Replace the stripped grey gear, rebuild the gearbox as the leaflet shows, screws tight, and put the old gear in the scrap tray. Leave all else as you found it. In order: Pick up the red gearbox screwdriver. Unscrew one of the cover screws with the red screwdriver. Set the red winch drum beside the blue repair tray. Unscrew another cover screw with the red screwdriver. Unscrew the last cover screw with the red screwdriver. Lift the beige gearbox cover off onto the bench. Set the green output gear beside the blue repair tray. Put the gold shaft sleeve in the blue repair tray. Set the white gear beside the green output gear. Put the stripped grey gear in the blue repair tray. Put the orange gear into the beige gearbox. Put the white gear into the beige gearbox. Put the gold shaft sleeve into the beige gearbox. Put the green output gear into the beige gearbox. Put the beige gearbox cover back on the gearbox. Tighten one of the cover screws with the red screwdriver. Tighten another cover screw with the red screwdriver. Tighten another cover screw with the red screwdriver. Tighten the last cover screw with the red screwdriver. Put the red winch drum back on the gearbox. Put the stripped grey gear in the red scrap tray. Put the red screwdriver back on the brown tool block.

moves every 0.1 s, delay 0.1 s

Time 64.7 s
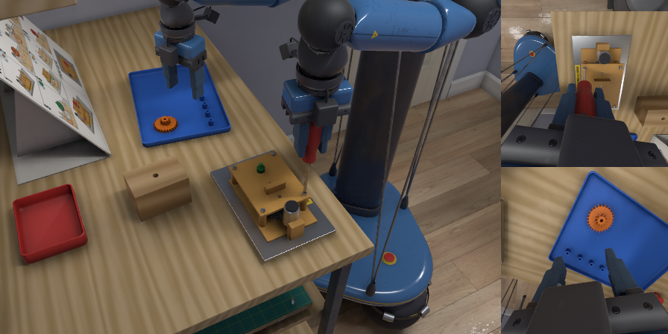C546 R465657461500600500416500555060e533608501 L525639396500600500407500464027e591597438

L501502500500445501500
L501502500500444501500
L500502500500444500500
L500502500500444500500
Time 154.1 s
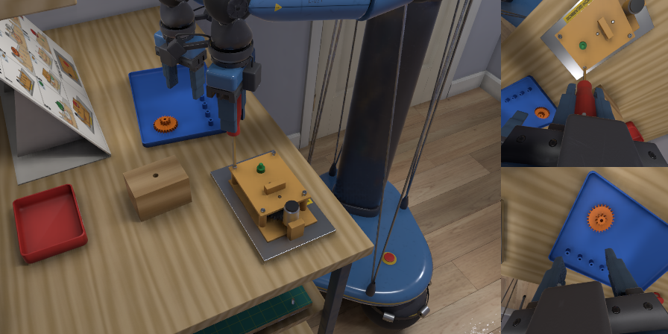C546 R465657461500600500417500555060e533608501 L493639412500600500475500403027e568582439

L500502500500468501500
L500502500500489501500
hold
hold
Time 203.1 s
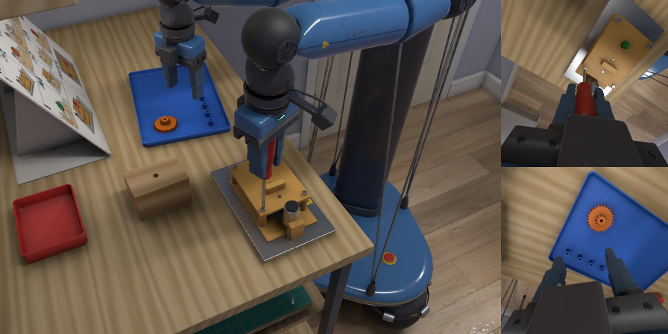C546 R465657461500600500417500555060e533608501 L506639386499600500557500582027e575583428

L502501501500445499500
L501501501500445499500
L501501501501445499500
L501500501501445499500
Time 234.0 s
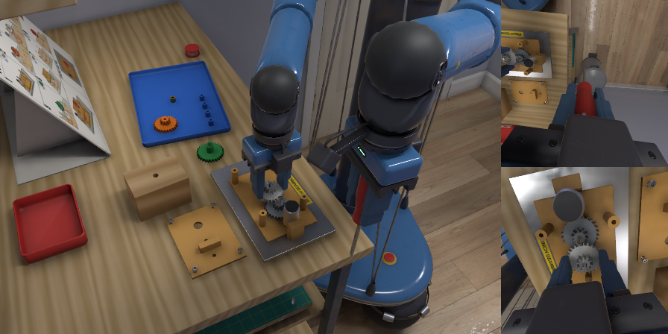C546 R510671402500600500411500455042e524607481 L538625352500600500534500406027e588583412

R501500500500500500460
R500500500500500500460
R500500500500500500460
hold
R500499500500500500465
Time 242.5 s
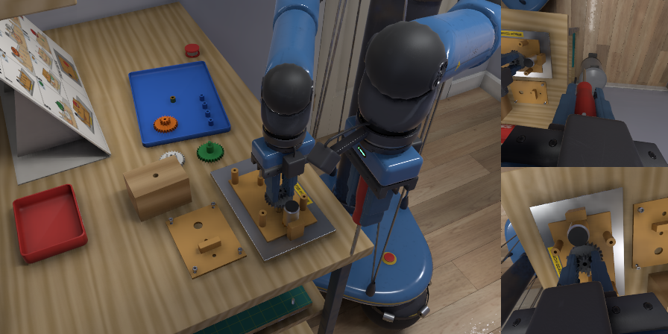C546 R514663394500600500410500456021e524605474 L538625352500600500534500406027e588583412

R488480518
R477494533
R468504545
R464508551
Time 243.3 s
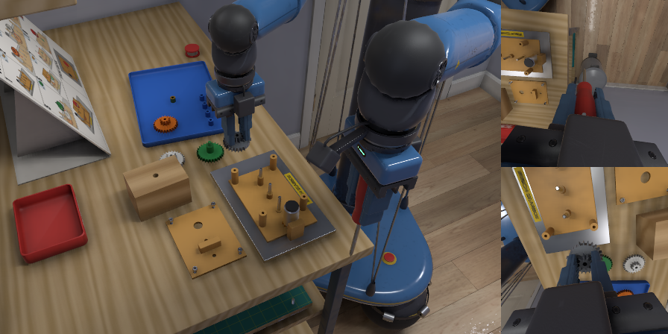C546 R492657425501600499410500456021e527609497 L538625352500600500534500406027e588583412

R463509553
R463508553
R463507553
R463508554
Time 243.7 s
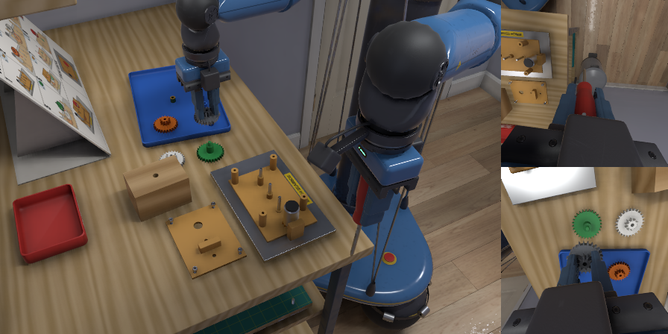C546 R476661448501600499410500455021e533608504 L538625352499600500534500406027e588583412

R463509554
R463509553
R464509553
R464508554
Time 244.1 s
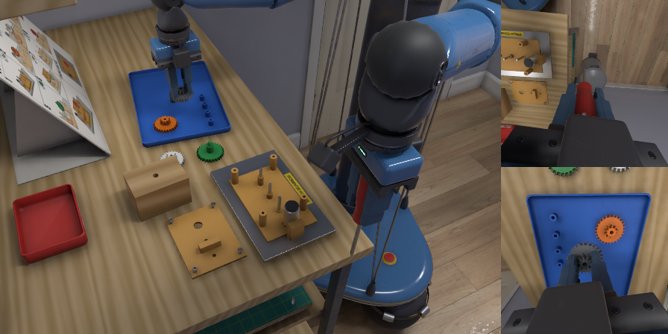C546 R459664472501600499410500456021e534608500 L538625352499600500534500406027e588583412

R465508552
R473513540
R483519527
R492519513
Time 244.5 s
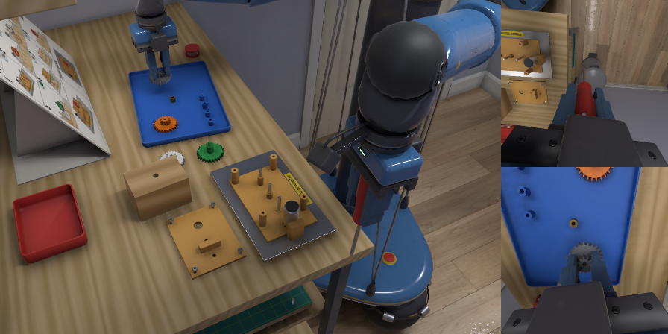C546 R445669493500600499410500456021e525609497 L538625352499600500534500406027e588583412

R497516504
R500513500
R500509500
R500505500
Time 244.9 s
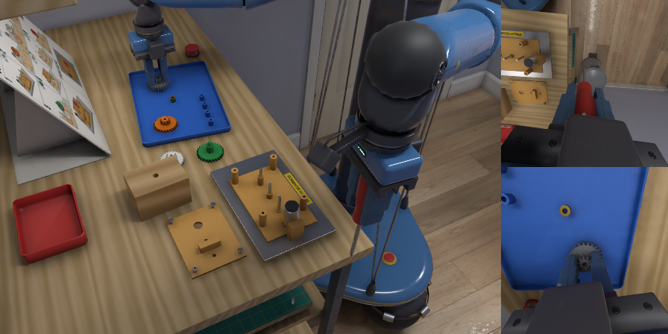C546 R443677496500600500410500456021e523609497 L538625352500600500534500406027e588583412

hold
hold
R500501500500500500521
hold
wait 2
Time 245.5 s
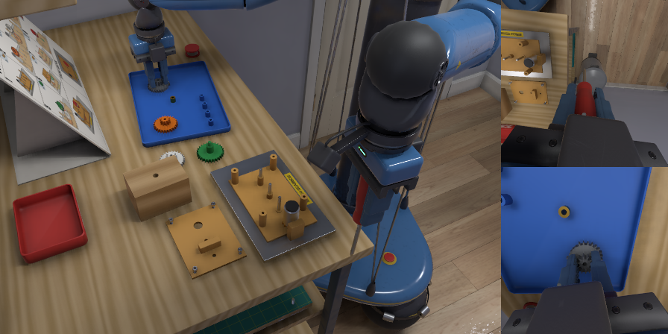C546 R443678496500600500410500455021e523609497 L538625352499600500534500406027e588583412

hold
hold
R500495500
R500489501
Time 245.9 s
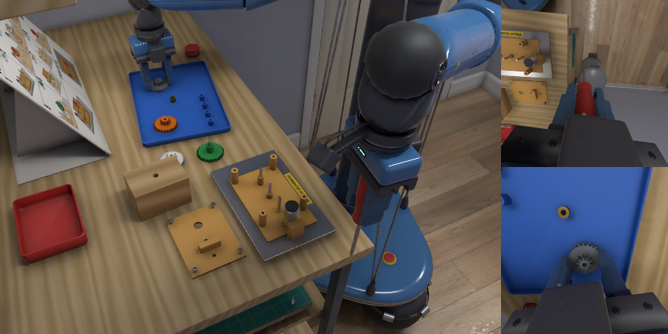C546 R443678496500600500410500455042e522609497 L538625352500600500534500406027e588583412

R502484496
R504481486500502500500
R507484471500504500500
R511490455500506499500
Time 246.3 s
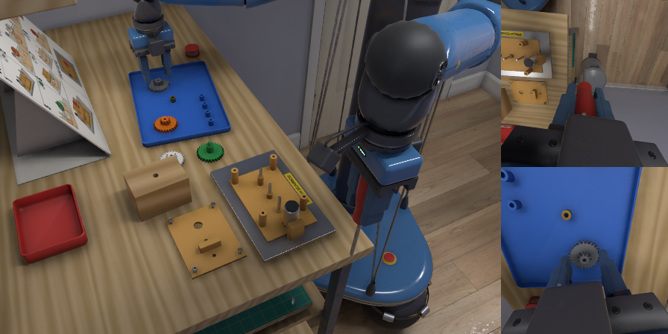C546 R444671494499600500410499457042e524609497 L538625352500600500534500406027e588583412

R513494445500507499500
R514495441500507500500
R512496447499507500500
R509497460499506500500
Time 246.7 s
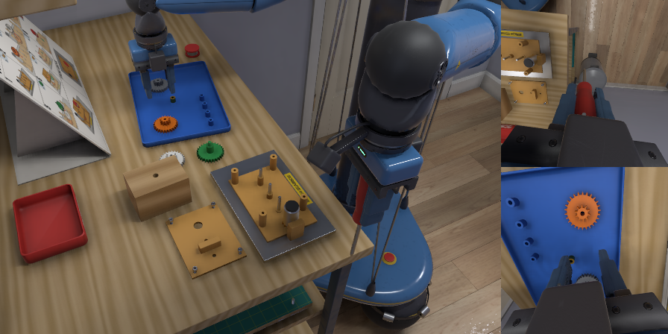C546 R449668471500600501406500466042e525609497 L538625352500600500534500406027e588583412

R506498476
R503499491
hold
R500500500
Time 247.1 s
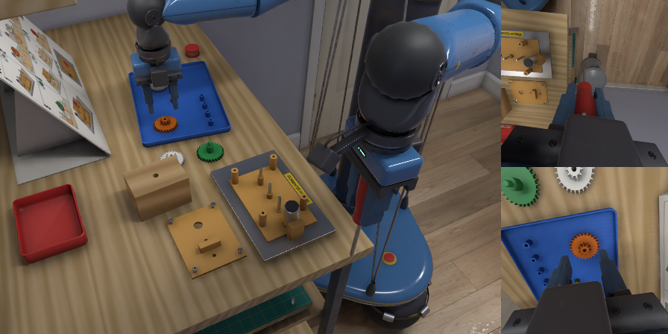C546 R452667459500600501404500471042e523609496 L538625352500600500534500406027e588583412

hold
R500500500
hold
hold
R500516500500501500500
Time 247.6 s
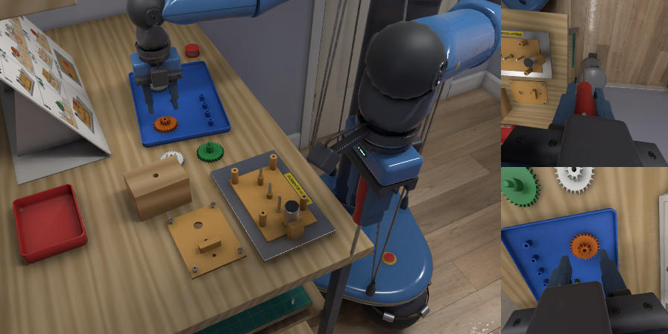C546 R452667459500600500404500471042e523609496 L538625352500600500534500406027e588583412

R500530501
R500525501
R499513500
hold
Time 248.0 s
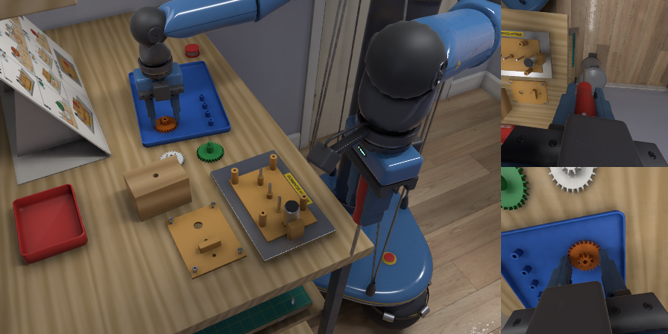C546 R452677459500600500404500472042e523609495 L538625352500600500534500406027e588583412

R500501500
R501500500500500500460
R501499500500500500460
R500499500500500500460
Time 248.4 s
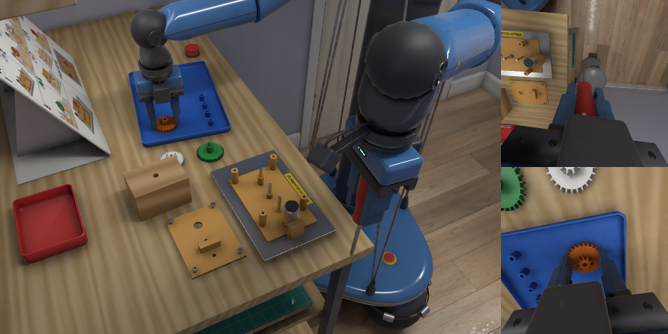C546 R452678459500600500404500472042e523609495 L538625352500600500534500406027e588583412

R500500500500500500460
hold
hold
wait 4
R500489500
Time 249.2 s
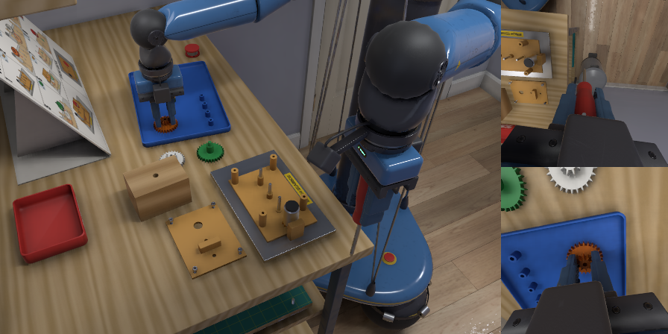C546 R452678459500600500404500472021e523609495 L538625352500600500534500406027e588583412

R501479499
R507476494500499500500
R515478486
R526484473500498500500
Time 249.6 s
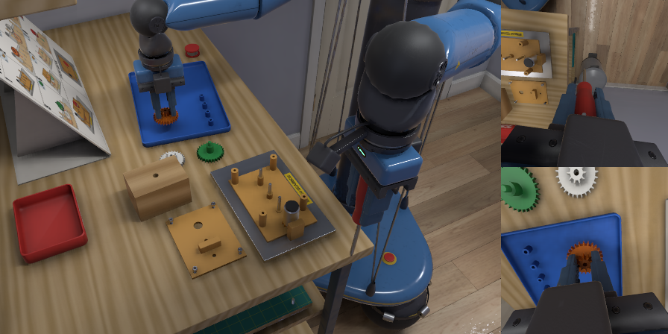C546 R454669457500600500404500471021e524609496 L538625352500600500534500406027e588583412

R535491463499497500500
R540493458499497499500
R541492457500497499500
R541491457500496499500
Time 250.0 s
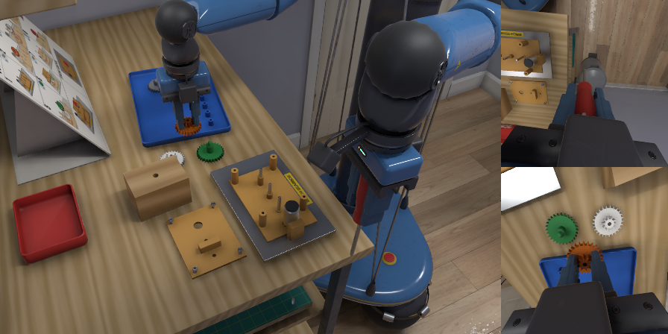C546 R470665440499600500406500467021e527609497 L538625352500600500534500406027e588583412

R541491457499496499500
R541492457499497499500
R541493457499497499500
R542492457499496499500
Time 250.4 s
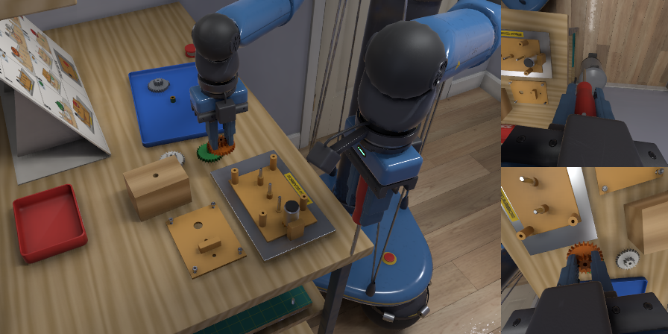C546 R488661421500600500408500462021e525609493 L538625352500600500534500406027e588583412

R542491457500496500500
R540492457500497500500
R537494460499497499500
R527502471
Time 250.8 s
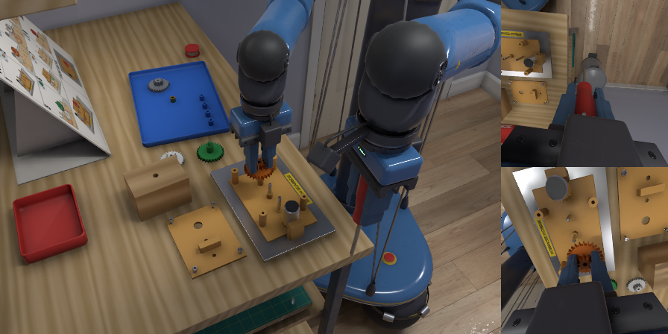C546 R506658403499600500410499457021e523607482 L538625352500600500534500406027e588583412

R517510482
R508511492500499499500
R502507498
R500504500
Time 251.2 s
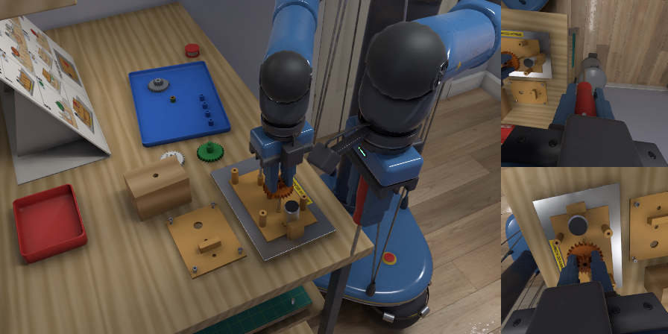C546 R513661396500600500411500455021e524606475 L538625352500600500534500406027e588583412

hold
hold
R500499500
hold
hold
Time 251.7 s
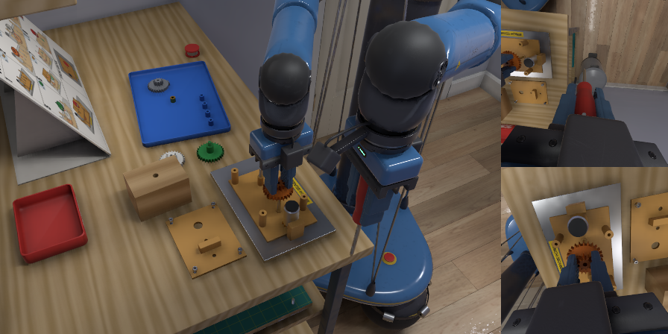C546 R513662396500600500411500455021e524606475 L538625352500600500534500406027e588583412

R501502497
R503505494
R503505496
R501504499
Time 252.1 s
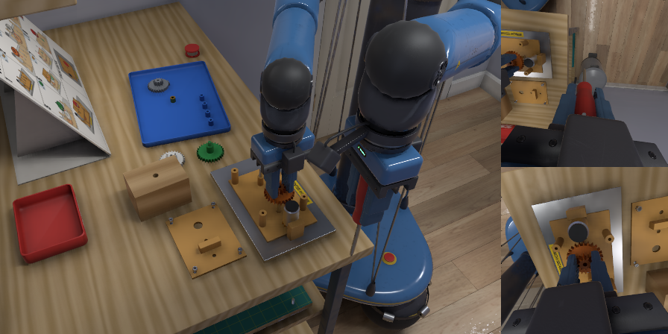C546 R514663394500600500411500455021e524605474 L538625352500600500534500406027e588583412

R500506500
R500508500
R500505500
hold
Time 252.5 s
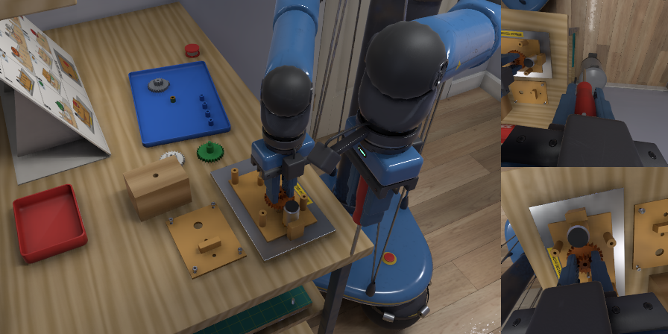C546 R514666394500600500411500455021e524605473 L538625352500600500534500406027e588583412

hold
R500508500
R500517500
R500518500
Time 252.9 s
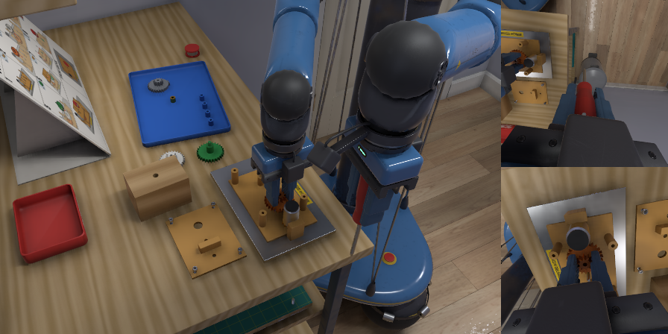C546 R514669394500600500411500455021e524605473 L538625352500600500534500406027e588583412

R500513500
R500507500
hold
hold
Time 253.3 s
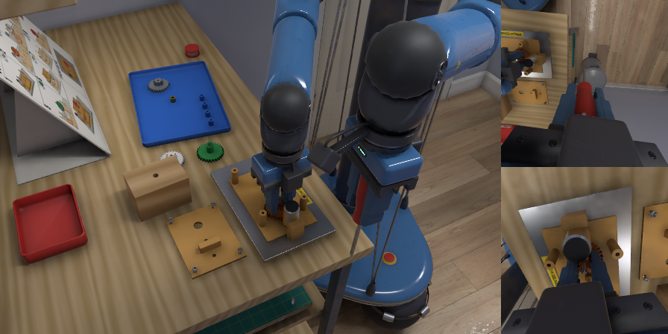C546 R514674394500600500411500455021e524605473 L538625352500600500534500406027e588583412

hold
R500501500500500500521
hold
hold
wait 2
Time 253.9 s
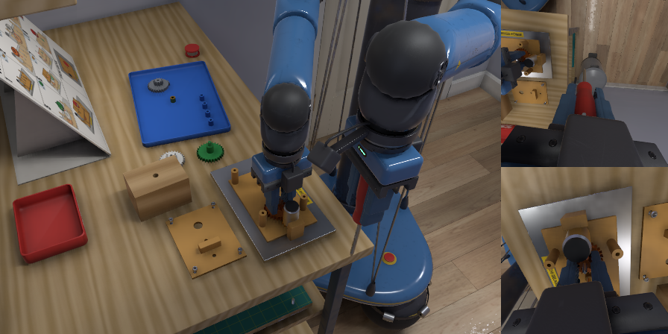C546 R514674394500600500411500455021e524605473 L538625352500600500534500406027e588583412

hold
R500497501
R501484501
R499471502
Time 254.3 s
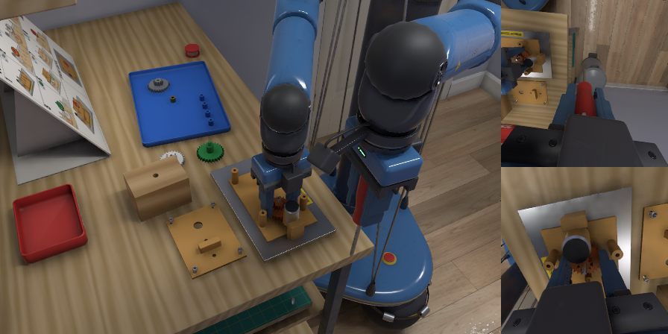C546 R514674394500600500411500455042e524605473 L538625352500600500534500406027e588583412

R493472506
R484481513500501500500
R470493525500502500500
R458503534500503500500
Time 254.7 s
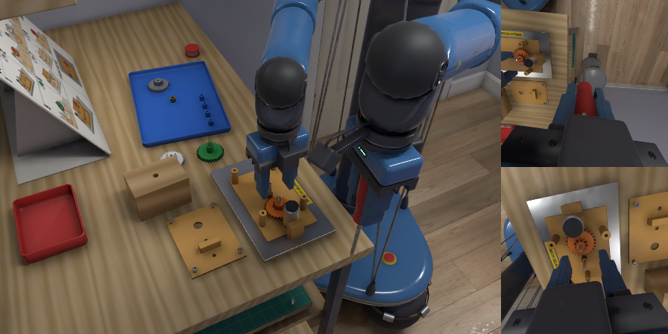C546 R510663397500600500410500456042e523606476 L538625352499600500534500406027e588583412

R453507539500504500500
R452506540500504501500
R452505540
R451505538501501501500
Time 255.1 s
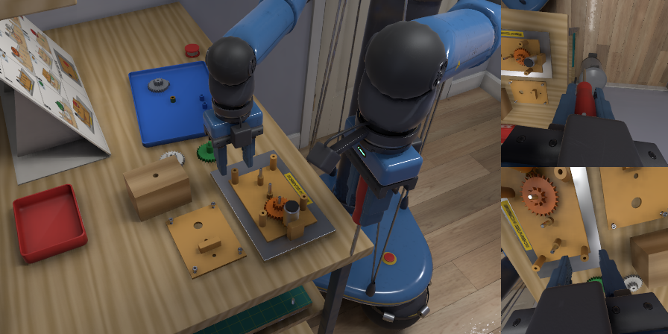C546 R490665413500600499408500461042e522608487 L538625352500600500534500406027e588583412

R448506533501499501500
R447508528501497500500
R456507519500496500500
R467504510500495501500
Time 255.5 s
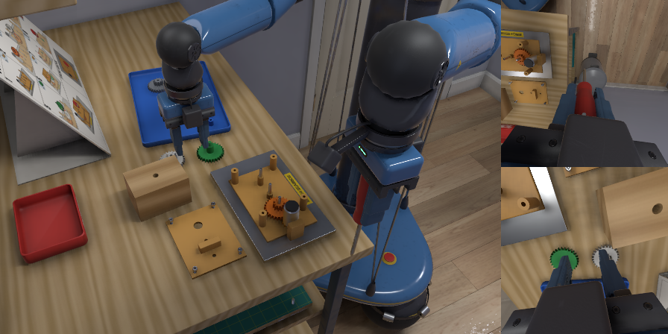C546 R468667428501600500409501459042e519608489 L538625352499600500534500406027e588583412

R482502505
hold
hold
hold
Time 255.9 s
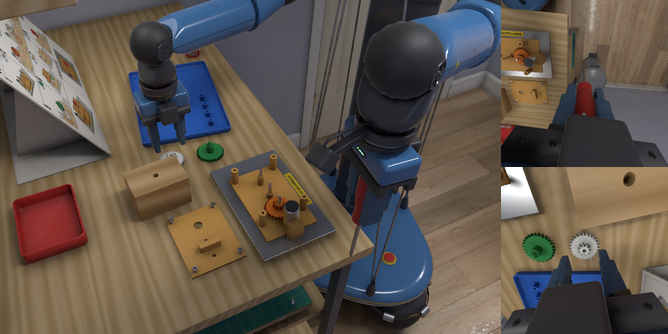C546 R459669431500600500411500455042e516607487 L538625352500600500534500406027e588583412

hold
hold
R499515500
R500528500
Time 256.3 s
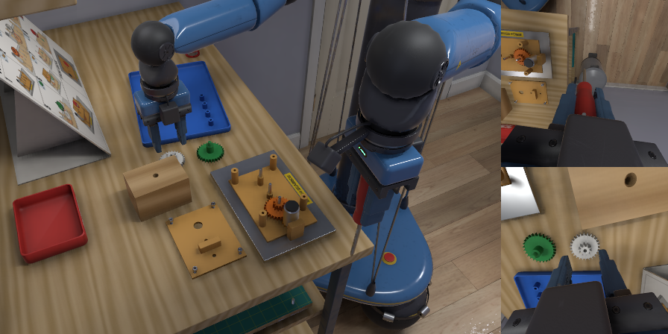C546 R459669431500600500411500455042e516607487 L538625352499600500534500406027e588583412

R500523500
R500513499
hold
R500501500
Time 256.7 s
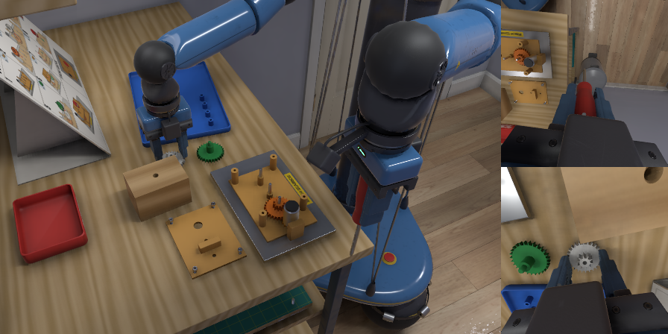C546 R459678431500600500411500455042e515607486 L538625352500600500534500406027e588583412

R500500501500500500460
R500499501500500500460
R500499500500500500460
R500500500500500500460
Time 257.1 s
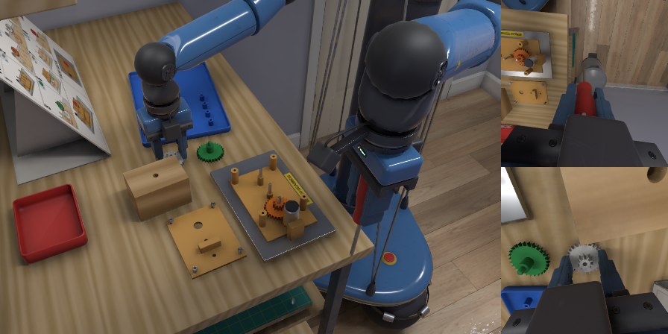C546 R459679431500600500411500455033e515607486 L538625352500600500534500406027e588583412

hold
hold
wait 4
R500489500
R502478500
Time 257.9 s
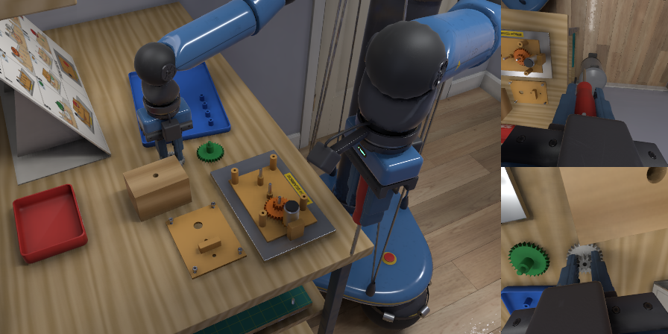C546 R459678431500600500411500455021e515607486 L538625352500600500534500406027e588583412

R509475497
R519476493
R534481486
R546486480500499500500
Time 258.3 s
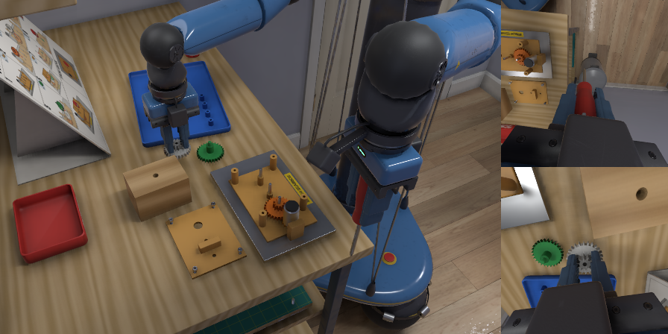C546 R465667428500600500411500455021e518608488 L538625352500600500534500406027e588583412

R551489475
R550490472
R548489470
R547487468500501499500
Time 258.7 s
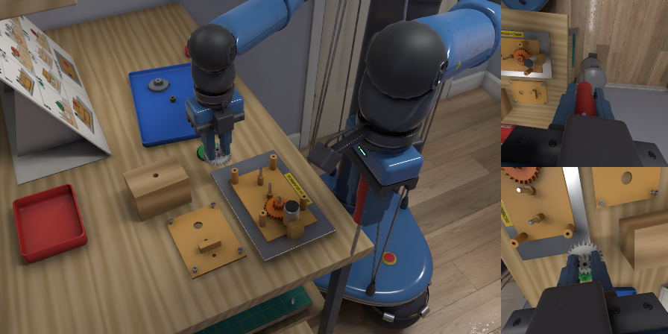C546 R487662417499600500411499455021e522608489 L538625352500600500534500406027e588583412

R546487469
R543491473
R532501480
R520510488
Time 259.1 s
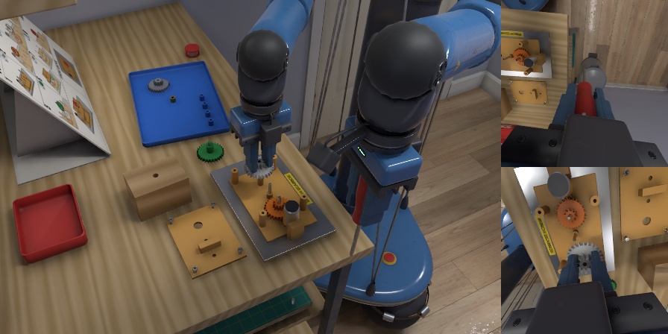C546 R506658404499600500411499455021e523607483 L538625352500600500534500406027e588583412

R509512495
R502510498
R500506500
hold
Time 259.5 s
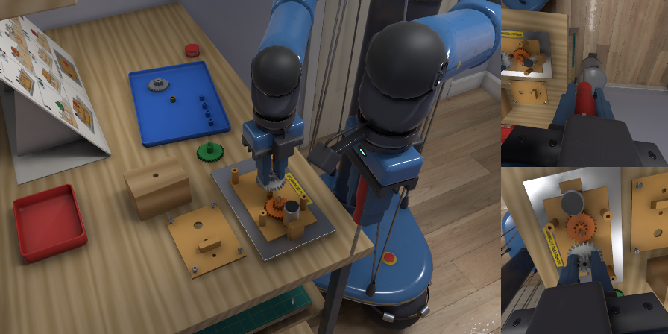C546 R510663402500600500411500455021e524607481 L538625352500600500534500406027e588583412

hold
R500499500
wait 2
R500501500
R500504500
